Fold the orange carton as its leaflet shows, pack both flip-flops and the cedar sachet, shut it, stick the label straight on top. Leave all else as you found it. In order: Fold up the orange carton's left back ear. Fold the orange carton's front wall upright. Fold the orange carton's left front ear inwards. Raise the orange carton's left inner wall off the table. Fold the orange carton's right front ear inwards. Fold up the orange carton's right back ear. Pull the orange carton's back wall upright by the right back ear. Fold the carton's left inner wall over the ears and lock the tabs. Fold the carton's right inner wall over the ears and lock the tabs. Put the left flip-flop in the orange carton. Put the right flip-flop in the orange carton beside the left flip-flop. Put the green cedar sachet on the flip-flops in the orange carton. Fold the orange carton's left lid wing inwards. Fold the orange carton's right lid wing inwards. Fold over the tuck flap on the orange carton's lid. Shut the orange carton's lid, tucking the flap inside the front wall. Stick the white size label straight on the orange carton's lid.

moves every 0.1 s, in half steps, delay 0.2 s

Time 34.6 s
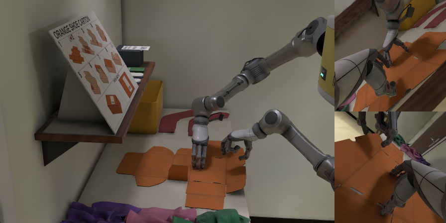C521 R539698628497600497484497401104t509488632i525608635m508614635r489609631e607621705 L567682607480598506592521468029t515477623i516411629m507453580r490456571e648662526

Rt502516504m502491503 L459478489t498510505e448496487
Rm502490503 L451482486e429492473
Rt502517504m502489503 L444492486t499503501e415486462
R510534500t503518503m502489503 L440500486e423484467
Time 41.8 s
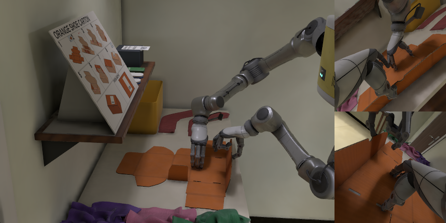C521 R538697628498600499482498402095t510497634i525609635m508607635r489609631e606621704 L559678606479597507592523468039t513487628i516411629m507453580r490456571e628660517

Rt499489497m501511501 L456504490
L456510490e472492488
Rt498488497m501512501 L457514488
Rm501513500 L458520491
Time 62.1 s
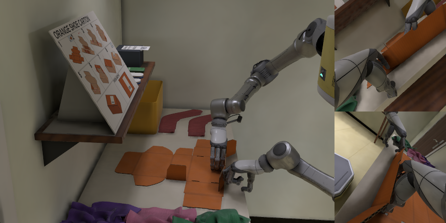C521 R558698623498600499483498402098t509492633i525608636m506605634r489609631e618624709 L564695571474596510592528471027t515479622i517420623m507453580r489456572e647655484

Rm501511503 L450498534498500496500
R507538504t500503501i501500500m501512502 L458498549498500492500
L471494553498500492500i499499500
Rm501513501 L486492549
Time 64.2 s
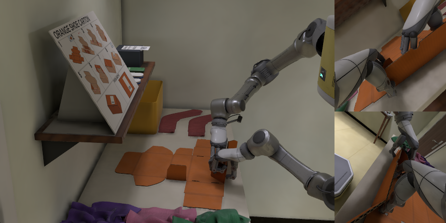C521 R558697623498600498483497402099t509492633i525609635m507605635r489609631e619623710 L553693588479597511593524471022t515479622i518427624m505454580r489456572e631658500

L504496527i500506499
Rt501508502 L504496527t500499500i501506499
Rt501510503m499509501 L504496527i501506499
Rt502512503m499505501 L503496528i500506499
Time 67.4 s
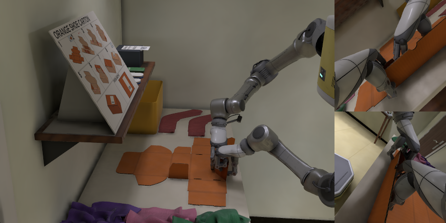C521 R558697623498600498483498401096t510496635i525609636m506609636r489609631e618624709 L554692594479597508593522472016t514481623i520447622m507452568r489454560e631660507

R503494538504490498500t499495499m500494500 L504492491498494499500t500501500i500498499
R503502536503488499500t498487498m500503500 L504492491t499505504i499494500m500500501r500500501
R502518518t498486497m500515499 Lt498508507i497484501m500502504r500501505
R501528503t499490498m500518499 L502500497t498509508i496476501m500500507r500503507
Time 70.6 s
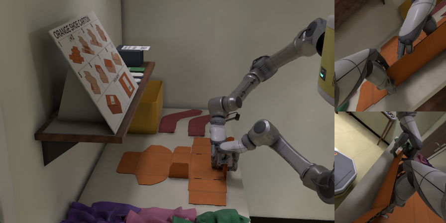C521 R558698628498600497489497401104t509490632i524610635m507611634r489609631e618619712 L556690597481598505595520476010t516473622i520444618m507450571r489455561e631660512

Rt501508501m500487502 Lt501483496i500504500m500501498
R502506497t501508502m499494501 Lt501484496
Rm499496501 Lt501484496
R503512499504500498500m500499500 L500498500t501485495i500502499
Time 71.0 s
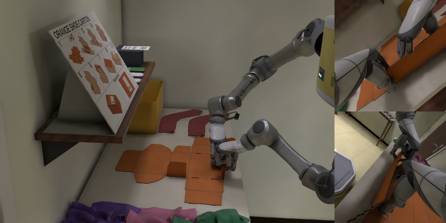C521 R558697629498600496489495401095t509494633i525609636m507601637r489609631e618619713 L556691597482598505595519476006t516470622i520445618m507450570r489453560e631660512

R505524503508500496500m500502500 L499496502499500504500t501485496
R507538504512500493500t501504501m500504499 L501494503500500507500t501485496
R507538504m500505500 L503496507t501485495
Rt500503501m500507502 L503496509t501485494m500501498
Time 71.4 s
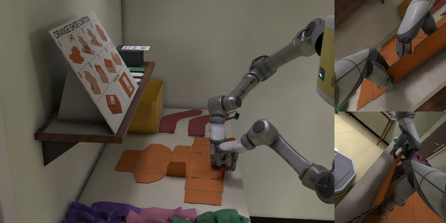C521 R558697629498600498489497401092t510496634i525609636m506599636r489609631e618619712 L556691597482598505595519476004t517468622i521447619m507449570r489453560e631660512

Rt500503501 L504496512t501485494
Rt500503501m501509503 L503496517t501485495
Rt500502501m501511503 L504496519t501485495
Ri500500499m500513503 L503498521t501485495
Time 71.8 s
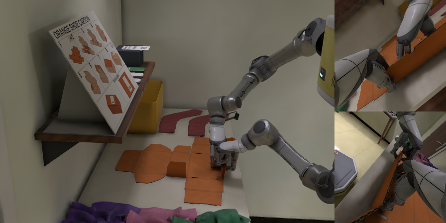C521 R558697628499600500489500401092t510495634i525608636m506599633r489609631e617619712 L556690598480598505595520476004t517468623i521447619m506448571r489453560e631660512

Rt500502500i500501499m500515503 L505498525t501485495
Rt500501500m501517503 L505500528t501485494
Rm501519503 L504500522t501485494m500502499
Rm501521502 Lt501485495
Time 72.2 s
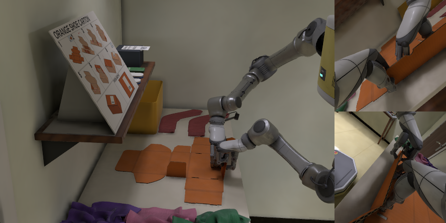C521 R558697628499600499489499401092t510496635i525608635m506599634r489609631e617619712 L556690599480598506595521475005t516469623i521447619m506448571r489453560e631660514

Rt500500499m500522501 L505500513499498504500t501484495
R508536503506500494500t500499499m500523501 Lt501484495
Rt500498499 L504502512t501484495
Rm500524500 Lt501484495
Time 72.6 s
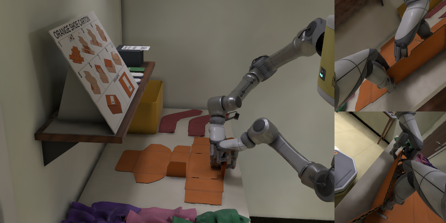C521 R558697629498600499489499401092t510496634i525609635m507600634r489609631e617619712 L556690601480598506595521476006t516469623i521447619m506448570r489453560e631660515

Rt500497500m500525500 Lt501484495
Lt501484495
Rt499496499m499526499 Lt501484495
Rm499527499 Lt501484495
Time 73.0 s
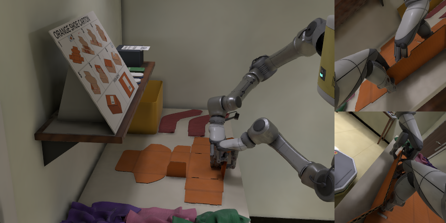C521 R558697629498600499489499401092t510496634i525609635m507600634r489609631e617619712 L556690601480598506595521476006t516469623i521447619m506448571r489453560e631660515

Rt499495499m499528499 Lt501487496m501502500
Rm499528498 L502500511t500495499i500501500m500501500
Rt499495499m499529498 L502498511t500501500i500499500m500500501
L500492510
Rm499524498 L498486503499498502500t500501500i500499500
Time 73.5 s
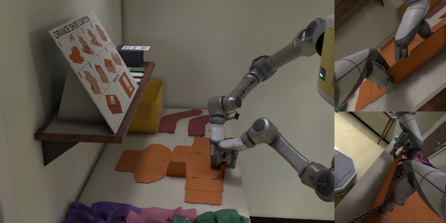C521 R558698629498600498488498401097t509493634i525609635m507603634r489609631e618619712 L556690601480598506595521476007t516470623i521447619m506447571r489453560e631660516

Ri500499501m499514499 L495468497i500499500
R507532500t500499500m500490502 L493452493t500502499i500496500e484496502
Rm501483503 L492446490t499505499i498489501m500502502r500501503e479494498
Rt500501500m501483502 L490450486498504499500t499509499i496479503r500501506
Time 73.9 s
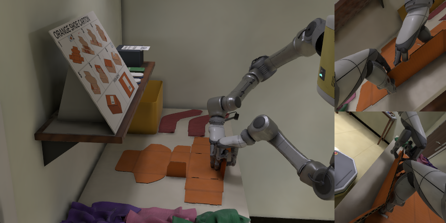C521 R558698629499600498489498401104t509491633i524609635m506630632r489609631e617619712 L556686602479598505595521476010t516472623i521445620m506447572r489453560e630660517

Ri501500500m501486502 L482464476494514494500t498512500i496479503m500502504r500501506
Rm500487502 L476480464492524487500t498510504i498483502r500501506
Rt500503501m500486502 L471490454488530485500t498510508i499489505m500503506r500502505
Rt501504501i502502499m500485502 L471492449490532483500t498509508i500491506r500502504
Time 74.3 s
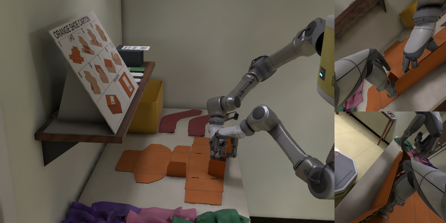C521 R558698629500600498489498401104t509490633i524607636m506617634r489609631e617619712 L553676599482598504593518470031t514483623i517423623m506450575r489454566e622658513

Rt501505501m500484502 L471494449490532483500t499504504i500494505
Ri502503499m500484502 L471492449490532483500
Rt501507502m500483502 L473492450490532483500t500499499
Rt501508502i502504499m500482502 L475492452490534483500t501496498
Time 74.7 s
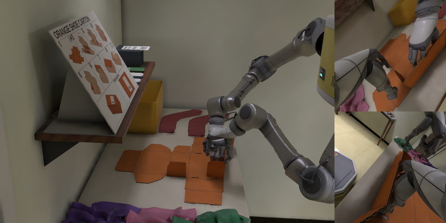C521 R558698629499600497489497401104t509489632i524607636m507614634r489609631e617619712 L548675588494600499585505448044t512492631i517412629m506453580r489457571e611651501

Rt501509502m500482502 L474494449490534483500t501496497
Rt501509503m500482503 L474494449490532483500
Rt501510503i501504500m500481503 L476494450490532483500
Rt502512503m500481503 L479496452493532486500
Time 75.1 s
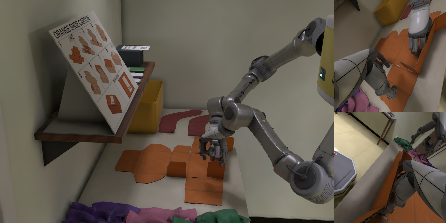C521 R558698628499600498488497401104t509489632i525608635m507613634r489609631e617619712 L543674579503600492572492431040t513488629i517411629m506453580r489457571e602644492

Rt502512503m500481504 L484502463501532491500
Rt502513503m500480504 L489512473511532498500
Rt502514503i500499500 L492518480516532501500
Rt502515503m499479504 L493522478519532503500
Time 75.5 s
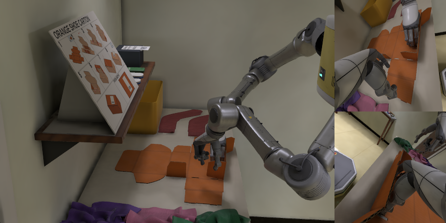C521 R558698628499600498489498401104t509489633i526611635m507612633r489609631e617619712 L539673569509599486553483417039t513487628i517411629m506453580r489457571e594635483

Ri500500499m499478504 L493522478521532505500
Rt502516503i499499499m499477504 L493522478521532505500
Rt503517502i499499499 L493522478518532505500
Rt503518503m499476503 L493522478518532505500
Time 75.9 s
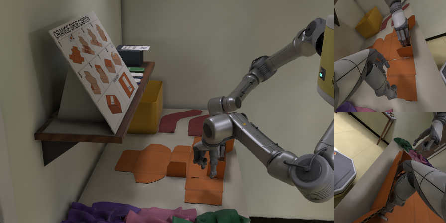C521 R558698628498600497489497401104t509490633i526610635m507612634r489609631e617619712 L538677565505600497532496405039t513487628i517411629m506453580r489457571e596632476

Rt503519503i500499501 L494522477521532505500
Rm500475503 L494522477521532505500
Rt503520504 L494522474519532503500
Rt503521503m500474502 L492526476518530502500
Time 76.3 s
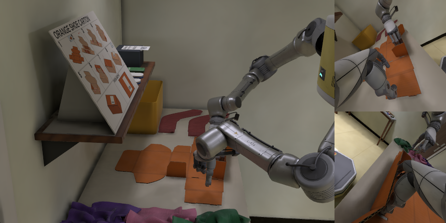C521 R558698628498600497489497401104t509489632i525609635m506612635r489609631e617619712 L536682561502599512506512401039t513487628i517411629m506453580r489457571e597628470

Rt503522504 L494546484513522502500
Rt503523504m499473502 L497568493506512502500
Rt503524504 L500562500502504501500
Rm499473502 L502540504
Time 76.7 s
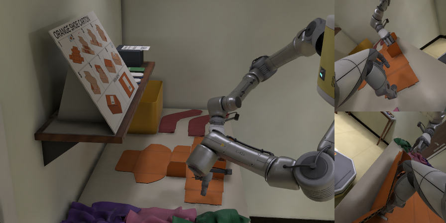C521 R558698628498600497489497401104t509490632i525608635m507612635r489609631e618619712 L535688557503597523488523403039t513487628i517411629m506453580r489457571e596628472

Rm499473502 L500518507
L502506511
Rm500473502 L502506516
Rt503518502m500473501 L502506516
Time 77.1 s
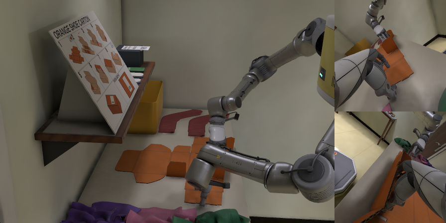C521 R558697628498600498489498401098t509495634i525608635m506610635r489609631e617619712 L535697557503597523487524404039t513487627i517411629m506453580r489457571e596631475

Rt503517502i500501500m500472501 L503504517t500501501
L503504517
Rt502516502 L503506517
L502506518t500498501e494500506
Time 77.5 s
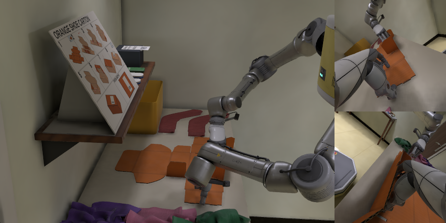C521 R558697628498600498489498401098t509495634i525608635m506610635r489609631e617619712 L535697559503597523487523404039t513487627i517411629m506453580r489457571e596631476

L502502516e495500504
L501498513t501495501
Rt502516503 L501494513t501494500
L501488513t501493499
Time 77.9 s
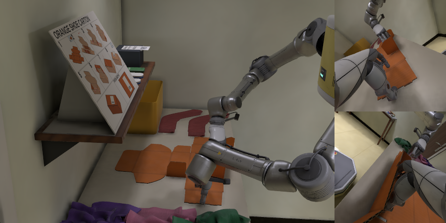C521 R558697627498600498489498401098t509494634i525609636m506609635r489609631e617620712 L535696561503598522487522403044t512492629i517411629m506453580r489457571e595631476

L503480514t502491498
Rt502515503 L502474516
Rt502514502 L503470521t502489497
L505468525
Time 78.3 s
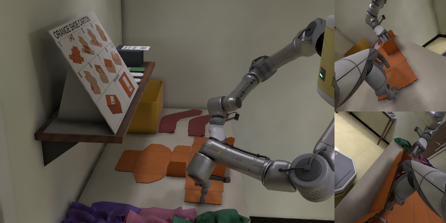C521 R558697627499600498489498401098t509495634i525609636m506609635r489609631e617620712 L536694561503597522487523403044t512492630i517411629m506453580r489457571e595630476

Rt502514502m500476502 L504464529t502490496
Rt502513502m500478502 L505464535t502490496
Rm500479502 L507462546t502490496
Rm500482503 L510464557t502491496
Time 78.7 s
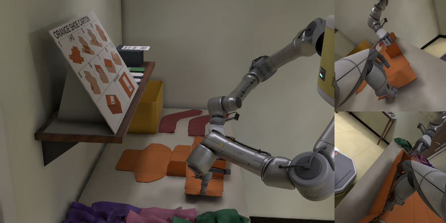C521 R558697628498600498489498401095t509495634i525609636m507603635r489609631e617619712 L536687564502597522487522403040t513488629i517411629m506453580r489457571e593628475

Rt502512502m500483503 L513472567
Rm500484503 L513486569
Rt502511502m500485503 L515498571t500498500
Rm500486503 L509498562t499504502
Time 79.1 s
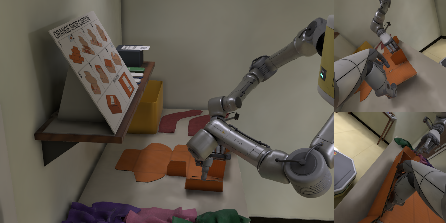C521 R558697628498600498489498401095t509495634i525609636m507603635r489609631e617619712 L536679571502598522487522403034t514482626i517411629m506453580r489457571e590627477

Rt501509501m499486503 L505486539t499507503
Rt501508501m499487503 L502476516
Rt501507501m499488502 L497468491
Rt501507501 L496468473
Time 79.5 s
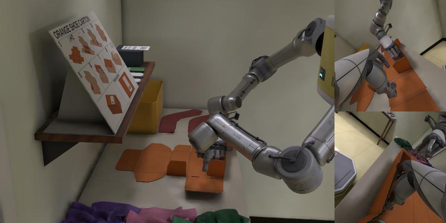C521 R558697628498600498489498401094t510497634i525609636m507605636r489609631e617619712 L539678584503597523486523404036t514484627i517411629m506453580r489457571e588629484

Rt501506501m500490502 L492484444t500501500
L488506414
Rt501506501m500491503 L486536406
Rt501505501m499492503 L488560417
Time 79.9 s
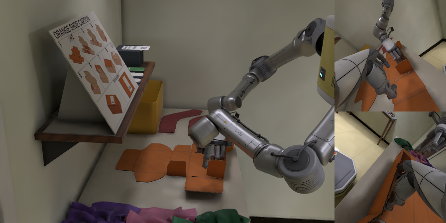C521 R558697628498600498489498401094t510496634i525609636m507605635r489609631e617619712 L538672578502597523487523404038t513486628i517411629m506453580r489457571e589627478

Rm499493503 L491576438
Rt501504501m499494503 L493580457
Rm499495503 L496570481
Rm500496503 L499556502
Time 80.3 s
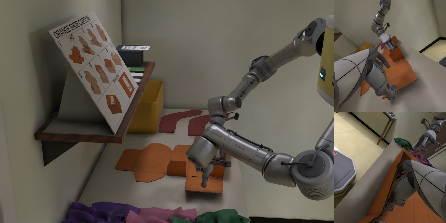C521 R558697628498600498489498401095t510496634i525609636m507604635r489609631e617619712 L536683560503597524487524404039t513487628i517411629m506453580r489457571e594627472

Rt500503501m500497503 L500532510
Rt500502501m500498503
Rm499498503 L501502503
Rt500501500m499499503
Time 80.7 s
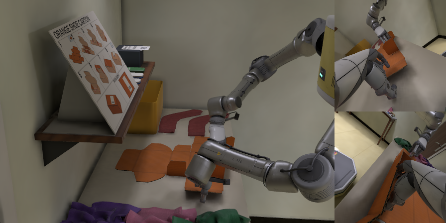C521 R558697628498600499489498401094t510496634i525609636m507605635r489609631e617619712 L535695558503597524487524404039t513487628i517411629m506453580r489457571e596631475

Rt500500499m499500503
Rt500499499m499501503
Rm499502503 L498500503
Rt500499500 L499500504
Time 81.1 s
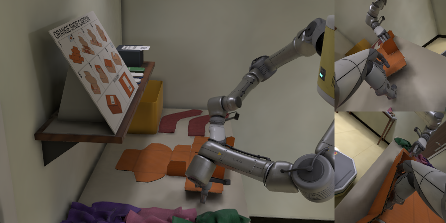C521 R558697628498600499489498401094t510496634i525609636m506605635r489609631e617619712 L535695558503597523487524404039t513487628i517411629m506453580r489457571e596631475

Rt500498500m499503503 L499500504
Rm499504503
Rt500497499m499505503
Rt499496499
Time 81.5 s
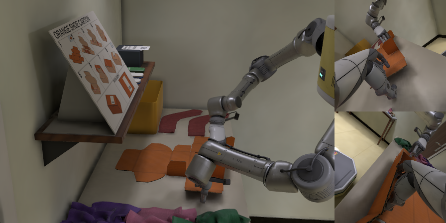C521 R558697628498600499489498401094t510496634i525609636m506605635r489609631e617619712 L535695559503597523487524404039t513487628i517411629m506453580r489457571e596631475

Rm499506503 L500498510
Rt499495499m499507503 L502492526
Rt499495499m499508502 L503490531
Rt499495499 L503494521
Rt499494499m499509502 L501500506
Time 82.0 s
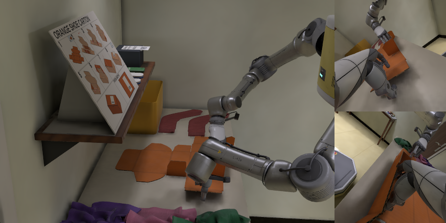C521 R558697628498600498489498401095t510496634i525609636m506605636r489609631e617619712 L536694562503597523487524404039t513487628i517411629m506453580r489457571e595631476

hold
Rm499509502
hold
Rm499510502
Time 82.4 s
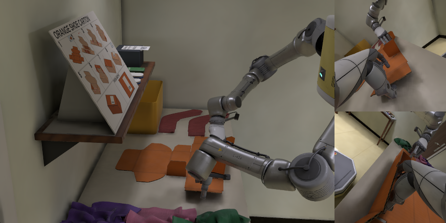C521 R558697629498600497489497401099t509492634i525609636m507607635r489609631e617619712 L536693564503597523487523404039t513487628i517411629m506453580r489457571e595631477

Rt500498499 L499502497
hold
Rm499511502
Rt500499499m499511501
hold
Rm499512501 L499500502t500498499i499502499
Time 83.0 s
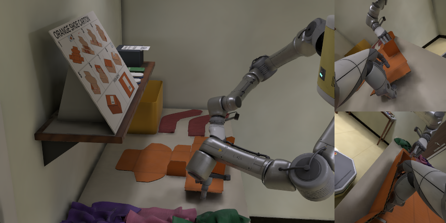C521 R558697629498600497489497401100t509492633i525609636m507607635r489609631e617619712 L536694563503597523487524404039t513487628i517411629m506453580r489457571e595631477

Rt500500501 L499494512t501495495i499505495
L503486524i500505495
Rm499512501 L503482531t501497496i501505496e487494508
Rt500500499 L504482534t501498498i501505499
